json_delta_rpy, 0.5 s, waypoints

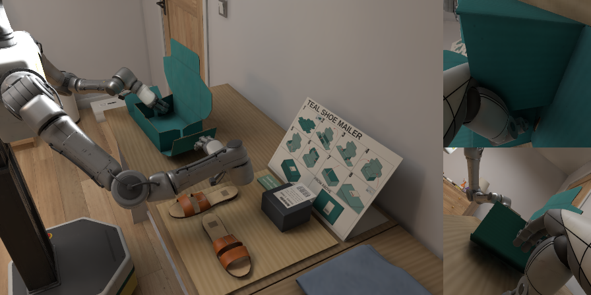R 575 -314 68, -6 67 -74, -7 74 67, 72, tips 11 7 134, 25 95 135, 6 95 135, -11 95 131. L 584 163 32, 72 5 -70, -6 100 0, 0, tips 17 -42 133, 24 -56 135, 6 -54 135, -11 -52 131. Base. Camera 163 -1292 857, 37 73 -57, 89 -45 0

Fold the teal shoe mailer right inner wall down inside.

{"right": {"position": {"x": -7.6, "y": 76.4, "z": -18.4}, "rotation": {"roll": 3.8, "pitch": 0.5, "yaw": -0.3}, "thumb": {"thumb_x": 0.1, "thumb_y": 0.6, "thumb_z": 0.0}, "index": {"index_x": 0.0, "index_y": 0.6, "index_z": 0.0}, "middle": {"middle_x": 0.0, "middle_y": 0.2, "middle_z": 0.0}, "ring": {"ring_x": 0.1, "ring_y": 0.5, "ring_z": -0.1}}, "left": {"position": {"x": 1.3, "y": 0.1, "z": -9.2}, "rotation": {"roll": -0.1, "pitch": -3.2, "yaw": 0.2}, "thumb": {"thumb_x": 4.1, "thumb_y": -34.5, "thumb_z": -17.1}, "index": {"index_x": -4.0, "index_y": 22.0, "index_z": -11.0}, "middle": {"middle_x": 0.0, "middle_y": 9.0, "middle_z": -5.0}, "ring": {"ring_x": 0.0, "ring_y": 5.0, "ring_z": -2.0}}, "base": {"forward": -0.1, "left": 0.0, "turn_left": 0.0}}
